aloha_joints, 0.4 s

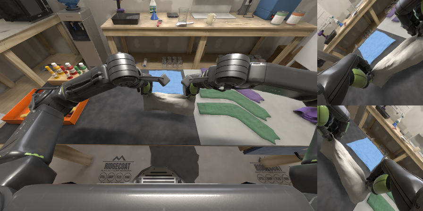R joints 93 52 -82 131 -115 80 -114, 421 -132 149, 1 1 -100, 97 25 1, 0, tips 13 38 124, 17 51 126, 4 48 125, -13 47 122, -28 49 110. L joints 73 28 -61 125 51 -104 66, 427 49 148, 1 0 -100, -97 23 -1, 0, tips 16 -45 122, 21 -58 125, 4 -54 124, -12 -52 122, -28 -53 109. Torso joints 354. Base. Head 0 52. Camera 97 -1 495, 61 0 -79, 0 -100 0
[1.273, 0.491, -1.063, 2.186, 0.884, -1.816, 1.157, 0.00, 0.016, -0.045, 0.122, 0.021, -0.058, 0.125, 0.004, -0.054, 0.124, -0.012, -0.052, 0.122, -0.028, -0.053, 0.109, 1.631, 0.913, -1.432, 2.294, -2.014, 1.396, -1.984, 0.00, 0.013, 0.038, 0.124, 0.017, 0.051, 0.126, 0.004, 0.048, 0.125, -0.013, 0.047, 0.122, -0.028, 0.049, 0.110, 0.354, 0.000, 0.000, 0.000, 0.000, 0.909]

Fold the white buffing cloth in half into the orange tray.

[1.320, 0.587, -1.077, 2.212, 0.953, -1.767, 1.157, 0.00, 0.017, -0.051, 0.120, 0.021, -0.050, 0.123, 0.004, -0.051, 0.123, -0.012, -0.052, 0.122, -0.028, -0.053, 0.109, 1.647, 0.829, -1.429, 2.266, -2.008, 1.426, -1.944, 0.00, 0.017, 0.052, 0.119, 0.020, 0.039, 0.122, 0.005, 0.045, 0.124, -0.013, 0.048, 0.122, -0.028, 0.049, 0.110, 0.353, 0.000, 0.000, 0.000, 0.002, 0.909]
